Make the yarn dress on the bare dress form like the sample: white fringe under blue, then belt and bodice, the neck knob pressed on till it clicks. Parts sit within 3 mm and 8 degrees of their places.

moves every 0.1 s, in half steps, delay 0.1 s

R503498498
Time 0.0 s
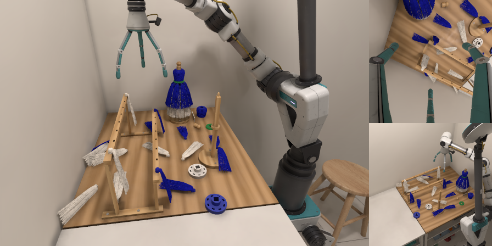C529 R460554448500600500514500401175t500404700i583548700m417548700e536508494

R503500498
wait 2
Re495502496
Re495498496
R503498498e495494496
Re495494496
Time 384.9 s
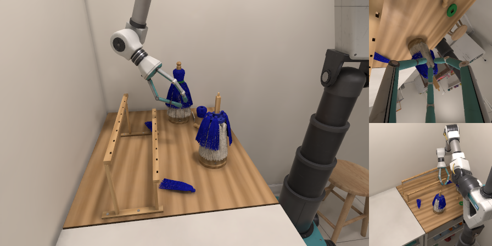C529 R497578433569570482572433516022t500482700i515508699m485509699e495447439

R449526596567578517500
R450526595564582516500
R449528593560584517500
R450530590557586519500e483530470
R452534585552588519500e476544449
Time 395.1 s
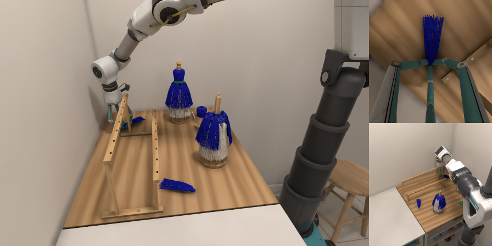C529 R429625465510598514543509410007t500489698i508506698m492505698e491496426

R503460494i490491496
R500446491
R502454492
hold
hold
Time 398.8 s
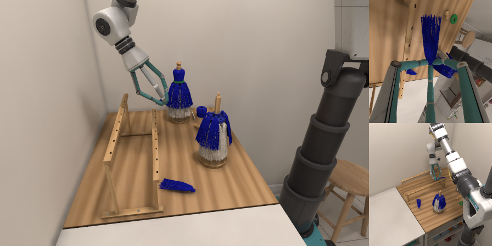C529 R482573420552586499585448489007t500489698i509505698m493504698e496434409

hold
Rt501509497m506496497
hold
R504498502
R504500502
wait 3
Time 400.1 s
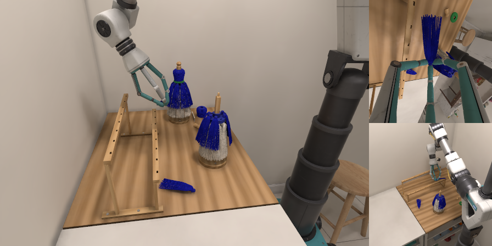C529 R483574419552585497584448487007t500489698i509505698m492504697e497434407

R508494493501500502500 B553519472
B556520470
B554519471
B549516474
B538512480
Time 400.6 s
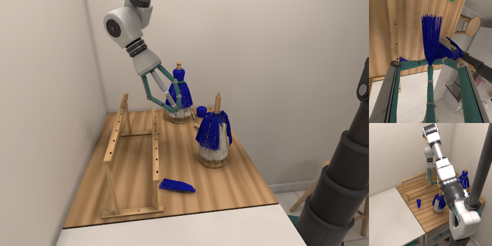C529 R494573405551586492583449479007t500489698i509505698m492504697e504434393

B525508487
B511504494
B502503493
B498506484
B498512471
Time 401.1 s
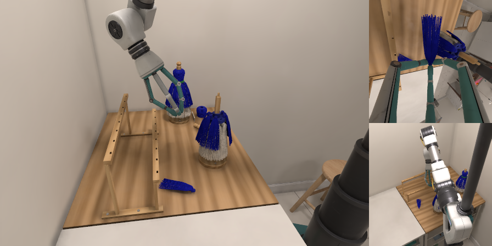C529 R495574402551585490582448475007t500489698i509505698m492504697e506435388

B499518458
B500523448
B500527439
B500529431
B500531425
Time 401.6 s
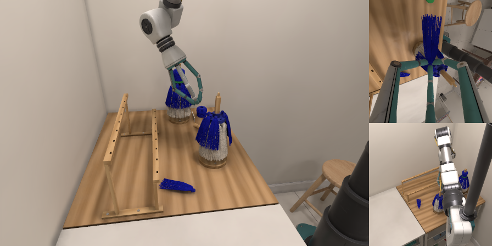C529 R517574430548586480575448458007t500489698i509505698m492504697e526433413

B501531422
B501532421
Rt501509497i490488494m505497498 B501532422
B500531424
B500529429
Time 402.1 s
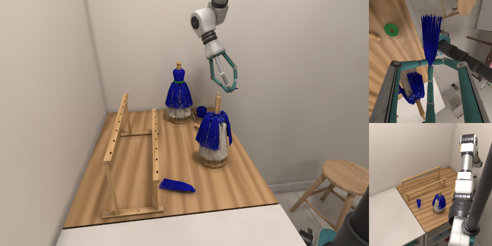C529 R551574456541585468562448441007t500489698i509505698m492504697e552434436

Rt501509497i491489495 B500526436
B500523445
B500519454
B500514465
B500509478
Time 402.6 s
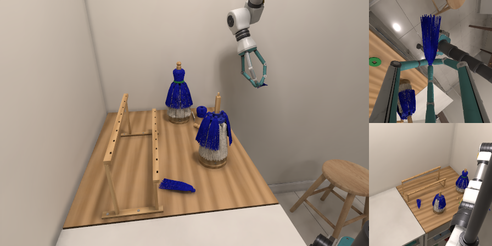C529 R583574471533586460548448429007t500489698i509505698m492504697e581435452

B500504490
hold
hold
hold
hold
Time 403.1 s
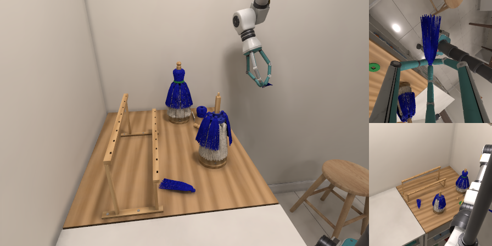C529 R586574473532585459546448428007t500489698i509505698m492504697e586435455

hold
R474494474490490503500
R440492451479478507500
R403492426467466514500
R381490411460458518500
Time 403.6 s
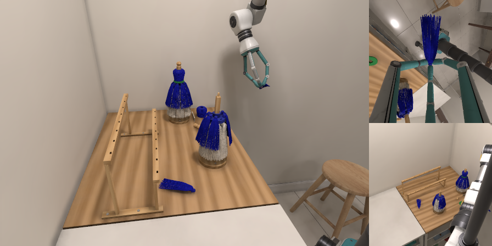C529 R582573468533583456552445434007t500489698i509505698m492504697e586435455

R366488401455454521500
R362488394451454523500
R361488393450456526500
R364490393449458527500
R376490403453464527500
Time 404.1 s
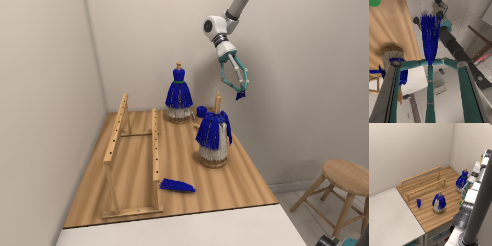C529 R555571447538572442575439473007t500489698i509505698m492504697e584448459

R391492413457470525500
R410494427464476522500
R427498436470480520500
R441500444475484517500
R451504445477488516500
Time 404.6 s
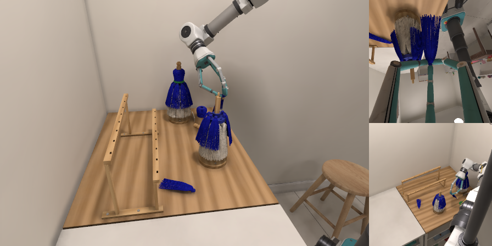C529 R535570430541561432586448505007t500489698i509505698m492504697e584477463

R455508441478488515500
R462512437478488515500
R469514437482488513500
R480516445485492511500
R493510463
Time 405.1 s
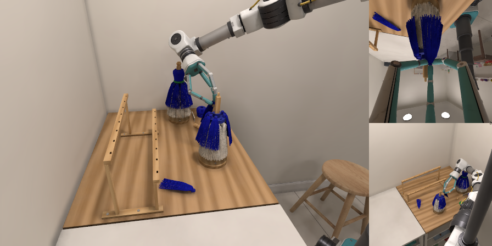C529 R525573418542554427589459520007t500489698i509505698m492504697e579503453

hold
R507498492
hold
hold
hold
hold
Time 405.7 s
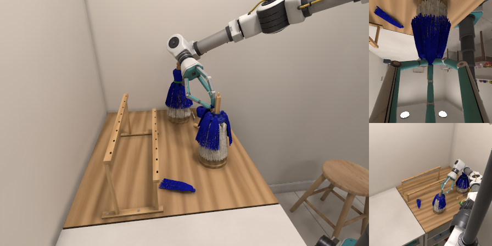C529 R524574415541553426589460522007t500489698i509505698m492504697e579505451

hold
R511494499
R513494499
R516492500
hold
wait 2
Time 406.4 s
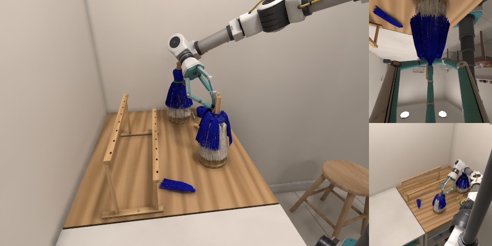C529 R525573416541553426589460522007t500489698i509505698m492504697e580503453

R508496498
Rt501509497i490489495m504496498
hold
R508498493501498502500
R507504489500496504500
R506506487501494506500
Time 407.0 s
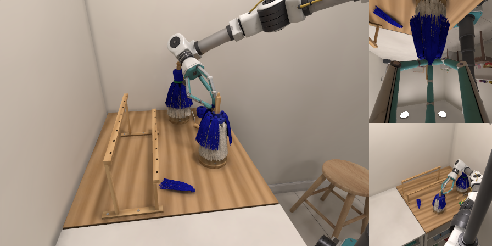C529 R525574416542553426589461522007t500488698i509504698m492504697e580504453

R507506492500496504500
R507506496
R508508498
R508506498
hold
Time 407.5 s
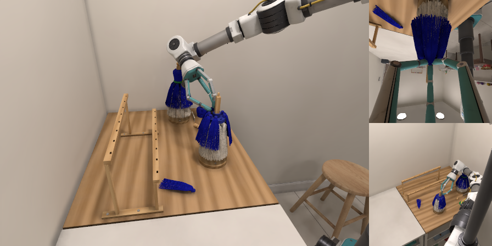C529 R524576415542554427590463524007t500488698i509504698m492504697e579505451

hold
hold
hold
hold
R510496497
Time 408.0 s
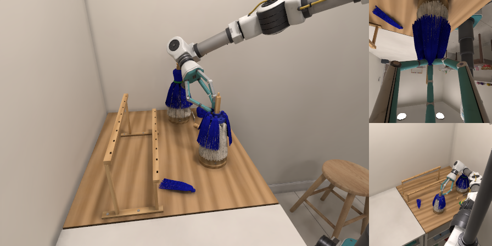C529 R524577415542554427590463524007t500488698i509504698m492504697e579505451

hold
hold
hold
hold
hold
